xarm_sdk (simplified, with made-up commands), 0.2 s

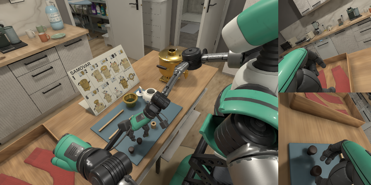R 374 209 67, 0 0 -100, 65 76 1, 36, tips 15 22 124, 24 72 125, 6 73 125, -10 40 66, -22 39 60. L 413 455 280, 49 -10 -86, -85 -25 -46, 32, tips 16 -14 124, 15 -79 126, 6 -44 74, -10 -40 66, -21 -39 60. Base. Camera 95 520 699, 48 -59 -65, -80 -59 -6
right.set_servo_cartesian([373.9, 208.6, 66.8, 179.6, 0.0, 139.3])
right.set_gripper_position(315)
right.move_thumb(15.0, 21.8, 124.0)
right.move_index(24.0, 72.1, 125.3)
right.move_middle(6.0, 72.5, 125.2)
right.move_ring(-10.0, 40.0, 66.0)
right.move_little(-21.6, 39.1, 59.6)
left.set_servo_cartesian([412.6, 455.3, 279.5, -152.0, -11.9, -80.2])
left.set_gripper_position(284)
left.move_thumb(15.6, -14.4, 124.1)
left.move_index(15.3, -79.1, 125.8)
left.move_middle(6.2, -43.7, 74.1)
left.move_ring(-9.8, -40.3, 66.2)
left.move_little(-21.4, -39.3, 59.7)
base.move(0.0, 0.0, 0.0)

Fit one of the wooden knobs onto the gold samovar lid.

right.set_servo_cartesian([374.3, 208.3, 61.8, 179.9, 0.0, 139.3])
right.set_gripper_position(286)
right.move_thumb(15.0, 24.3, 124.0)
right.move_index(24.0, 70.1, 125.3)
right.move_middle(6.0, 70.5, 125.2)
right.move_ring(-10.2, 40.1, 66.4)
right.move_little(-20.9, 39.1, 59.8)
left.set_servo_cartesian([412.7, 455.1, 279.5, -152.0, -11.9, -80.2])
left.set_gripper_position(285)
left.move_thumb(15.5, -14.1, 124.1)
left.move_index(15.3, -79.0, 125.8)
left.move_middle(6.2, -43.7, 74.0)
left.move_ring(-9.9, -40.2, 65.4)
left.move_little(-20.9, -39.2, 59.0)
base.move(0.0, 0.1, 0.0)
